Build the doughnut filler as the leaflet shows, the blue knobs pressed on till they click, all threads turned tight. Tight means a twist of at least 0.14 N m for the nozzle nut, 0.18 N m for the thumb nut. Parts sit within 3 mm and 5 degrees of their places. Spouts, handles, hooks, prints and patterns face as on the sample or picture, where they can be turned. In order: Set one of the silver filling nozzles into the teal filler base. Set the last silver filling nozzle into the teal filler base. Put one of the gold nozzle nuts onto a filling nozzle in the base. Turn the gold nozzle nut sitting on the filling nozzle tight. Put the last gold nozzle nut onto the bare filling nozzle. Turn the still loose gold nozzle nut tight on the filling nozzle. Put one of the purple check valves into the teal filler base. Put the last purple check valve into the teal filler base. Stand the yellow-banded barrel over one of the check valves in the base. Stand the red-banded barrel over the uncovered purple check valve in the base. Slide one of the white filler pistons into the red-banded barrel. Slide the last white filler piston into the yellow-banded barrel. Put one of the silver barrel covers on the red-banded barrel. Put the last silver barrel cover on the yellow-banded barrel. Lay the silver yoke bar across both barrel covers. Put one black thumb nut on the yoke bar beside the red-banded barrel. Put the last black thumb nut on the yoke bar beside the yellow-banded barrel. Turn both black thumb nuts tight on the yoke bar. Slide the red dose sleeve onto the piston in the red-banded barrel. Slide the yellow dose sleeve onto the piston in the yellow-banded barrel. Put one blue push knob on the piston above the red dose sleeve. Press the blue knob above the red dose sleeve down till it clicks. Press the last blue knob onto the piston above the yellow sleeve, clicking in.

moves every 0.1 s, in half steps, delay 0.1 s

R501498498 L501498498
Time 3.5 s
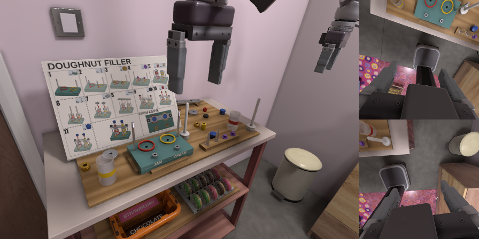C529 R637533424500600500576500565094e634422380 L511528335500600500576500565094e535414302

B504500505
B513501519
B525502537
B535504552
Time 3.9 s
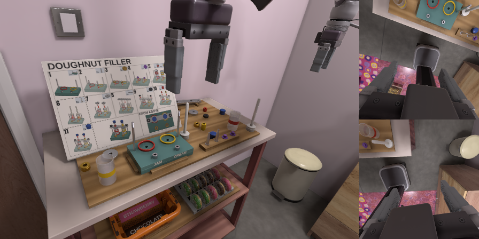C529 R628533428499600501572500569094e626422385 L507527332500600500573500569094e531414302

B542505561
R490500502 L490504502 B545505565
B543505563
B537504554
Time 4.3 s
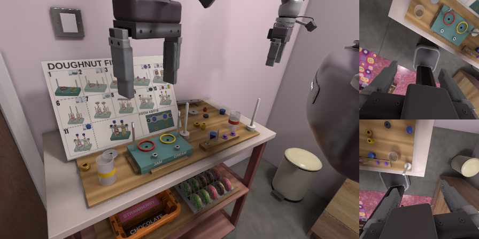C529 R591533442500600500560500580094e602422396 L487528328501600500561500579094e520414301

B527503540
B514501521
hold
hold
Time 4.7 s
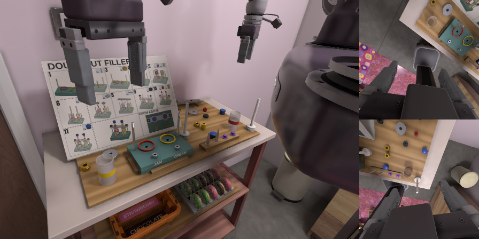C529 R569533446501600500552500586094e581422403 L477528322501600500553500585094e511413299

hold
hold
hold
hold
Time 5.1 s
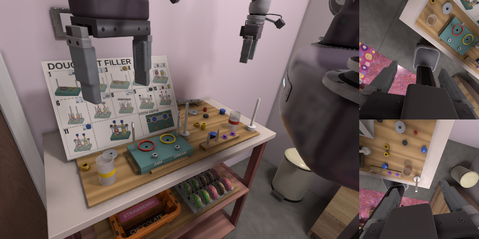C529 R571533446500600500552500585094e581422403 L478528322501600500553500585094e511414299

hold
hold
R502500494500502500460 L501500494
R493514482500508500460 L481508483
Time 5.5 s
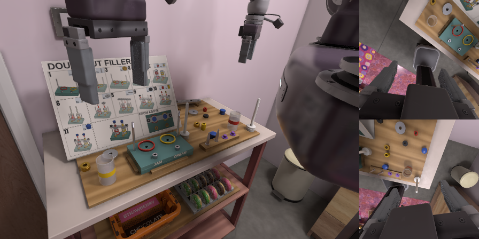C529 R571533446500600500552500585094e581422403 L478528322501600500553500585094e511414299

R480530465500514500460 L461520470
R469546450500520500468 L442530457
R464556438502524501500 L433534449
R464560432502528501500 L439530454
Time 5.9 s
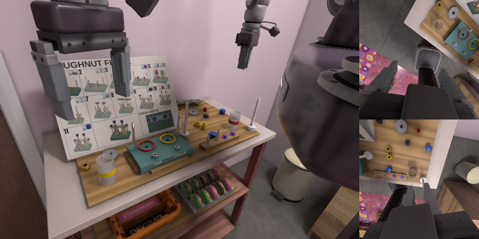C529 R565543437500600500564500577023e576425404 L467534315501600500553499585094e502418297

R465562430500530500500 L455522463
R467562431499530502500 L476510479
R465564430499530502500
R464564432501528503500
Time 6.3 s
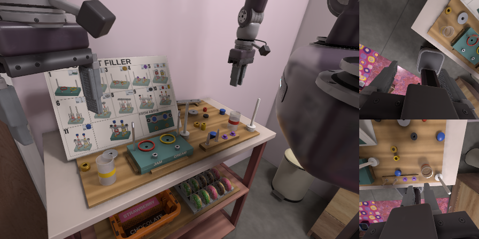C529 R557557422500600500579500561023e567433405 L461537310501600500553499585094e497421295

R463564434502528501500e447550492 L503498499e500498500
R463562434500530500500
R462562431500530500500e435556489
R466562433500528500500e429558487
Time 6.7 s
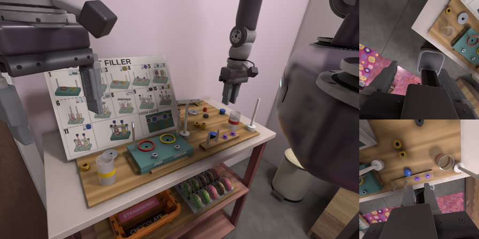C529 R549571408500600500590500543023e554444403 L461537310501600500553500585094e497421296

R467556440502526501500
R473546451501522503500
R482534462501516503500
R489518480499508502500
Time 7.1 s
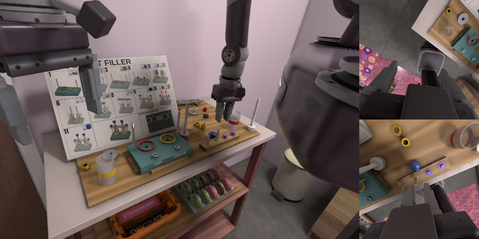C529 R544580398501600501596499529023e545453399 L461537310501600500553500585094e497421296

hold
hold
hold
hold
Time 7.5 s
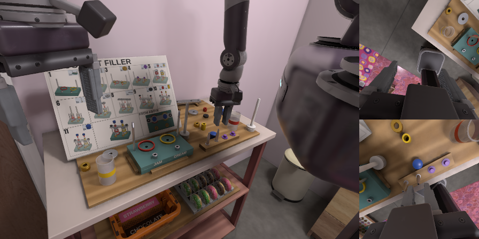C529 R543582397500600500596500527023e542455397 L461537310501600500553500585094e497421296

hold
R503498499 L503496499
hold
R503498499 L503498499
hold
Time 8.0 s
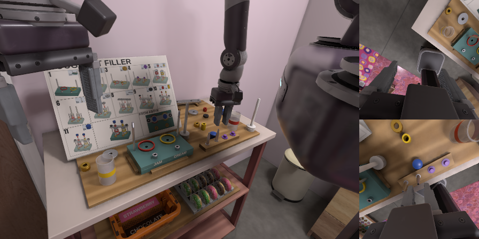C529 R543582397500600500596500527023e543455397 L461537310501600500553500585094e497421296

hold
R501518498
R498538499
R498552499
R500556500
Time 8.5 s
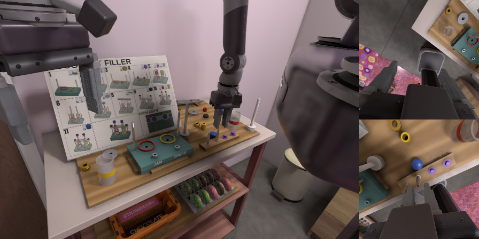C529 R543587397500600500596500527023e541462398 L461537310501600500553500585094e497421296

R501554498
R501544498
R503526499
R502510501
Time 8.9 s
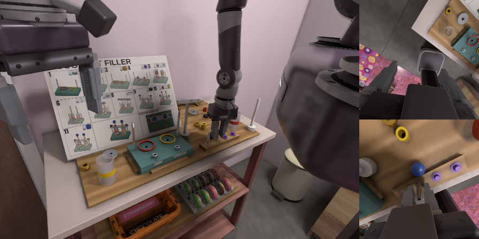C529 R542597397500600500596500527023e539471399 L461537310501600500553500585094e497421296

R500502500
hold
hold
R503498499499500502484
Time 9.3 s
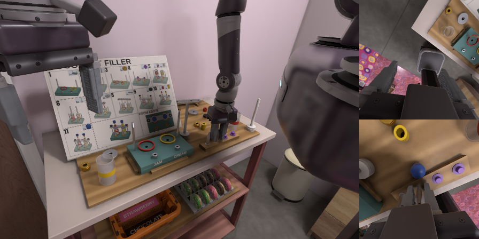C529 R542599397500600500596500527023e539472400 L461537310501600500553500585094e497421296

hold
hold
hold
R500496500500500500497
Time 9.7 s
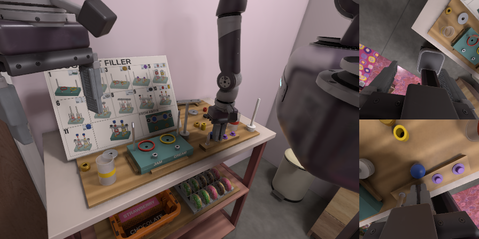C529 R543599397499600500596501527010e539472400 L461537310501600500553500585094e497421296

R500484500
R501470498
R493450495502498501500
R485436489500496500500
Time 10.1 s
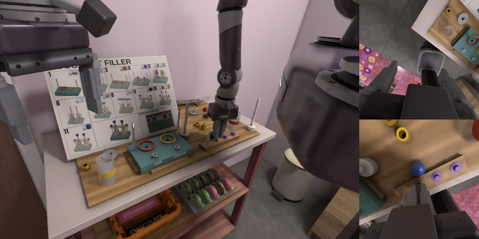C529 R542595396499600500596501527010e540469400 L461537310501600500553500585094e497421296

R473430482500490500500
R460436476501486498500
R444456467500480500500
R432480460498476499500e459482449 Le500502500
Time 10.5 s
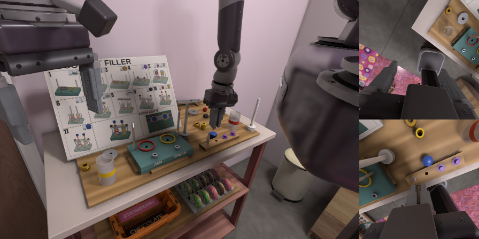C529 R534580391499600501593500537010e537454389 L461537310501600500553500585094e497421296

R421496455498474499500e443500449 Le500504500
R415504450500472500500e446510444
R411508448499470502500e464516438 L503498499e500500500
R412508447500468500500
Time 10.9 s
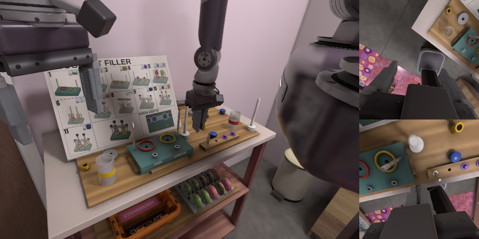C529 R518580382500600500585500552010e529454381 L461537310501600500553500585094e497421295

R414508447500468500500
R412508447499470502500
R414508447499470502500
R417506451499472502500
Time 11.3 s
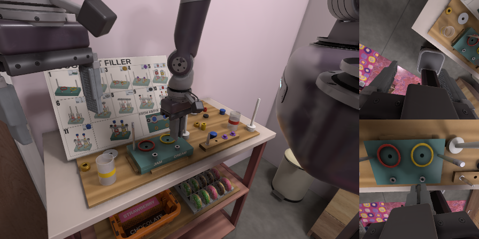C529 R498582369500600501569500572010e522460367 L461537310501600500553500585094e497421295

R432504460499478502500
R452504470499484502500
R474502484499490502500
hold
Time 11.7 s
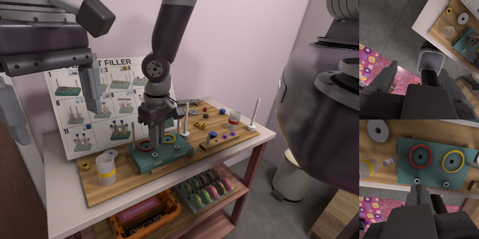C529 R487584363500600501560500580010e519464362 L461537310501600500553500585094e497421295

hold
hold
hold
R502516501
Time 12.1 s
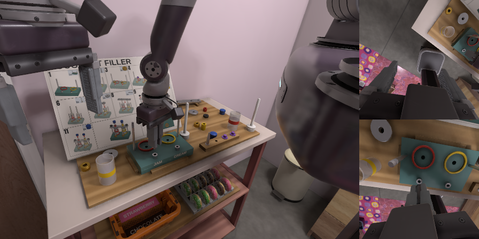C529 R487583363499600500560500580010e519464362 L461537310501600500553500585094e497421295

R503532499
R503530499
R502520501
R504514502
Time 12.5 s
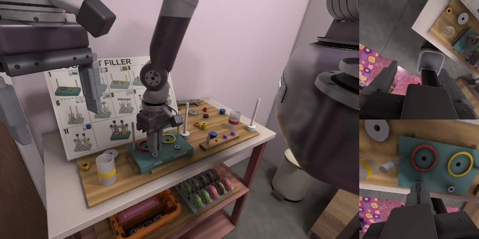C529 R487589363500600500560500580010e518469362 L461537310501600500553500585094e497421295

R502514501
R502508501
hold
hold
R502500501500500500511
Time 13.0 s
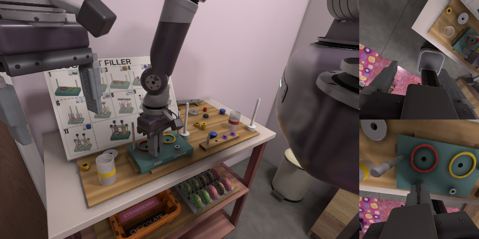C529 R487591363499600500560500580010e517471362 L461537310501600500553500585094e497421295

hold
hold
hold
R503488499
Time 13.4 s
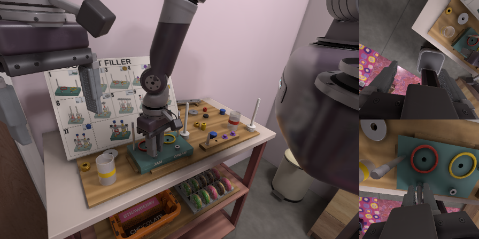C529 R487591363500600500560500580021e517471362 L461537310501600500553500585094e497421295

R503472499
R502454501
R504436502
R513436499
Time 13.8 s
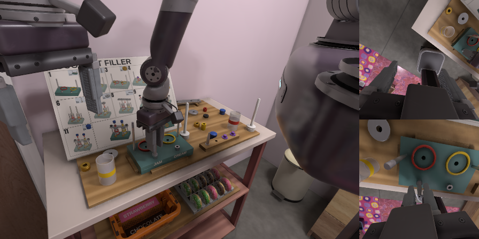C529 R487582363499600500560500580021e519463362 L461537310501600500553500585094e497421295

R535452494
R564470497500498500500
R590484509
R602494527500498500503
